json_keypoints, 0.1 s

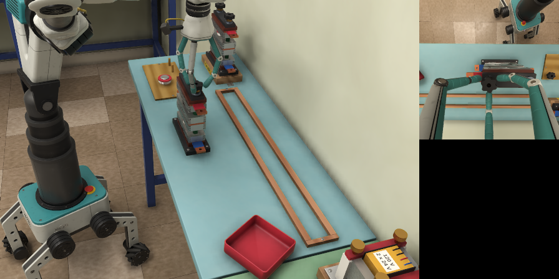R 300 -464 216, 0 0 -100, 76 65 0, 39, tips 0 -26 199, 23 13 199, -22 13 199. Camera -305 -1292 828, 49 62 -61, 80 -60 4
{"arm": {"points": [300.0, -463.8, 336.1, 277.2, -482.8, 216.1, 322.0, -444.2, 216.1], "thumb": [0.0, -25.9, 199.1], "index": [22.8, 13.0, 199.3], "middle": [-22.4, 12.5, 199.5]}}

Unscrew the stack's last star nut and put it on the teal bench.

{"arm": {"points": [299.3, -463.6, 336.7, 275.0, -472.6, 216.7, 323.6, -454.2, 216.7], "thumb": [0.0, -22.1, 199.1], "index": [19.0, 11.1, 199.2], "middle": [-18.5, 10.6, 199.5]}}
